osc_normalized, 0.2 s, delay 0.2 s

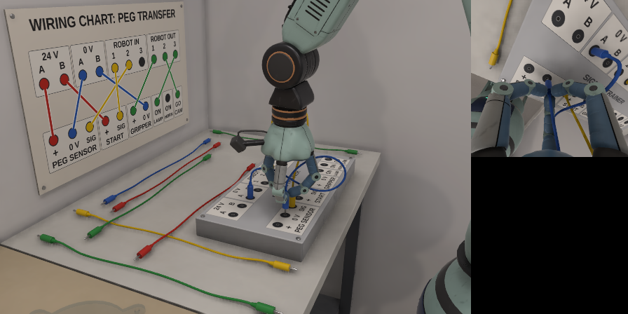R 306 -102 77, 1 -7 -100, -3 -100 7, 7, tips 0 -12 132, 10 6 132, -9 5 131. Base. Camera 139 612 436, 33 -87 -36, -94 -35 -1

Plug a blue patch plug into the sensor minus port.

[0.001, 0.001, -0.003, 0.000, 0.000, 0.000, 1.00, 0.000, 0.000, 0.000, 0.000, 0.000, 0.000, 0.000, 0.000, 0.000, 0.000, 0.000, 0.000]
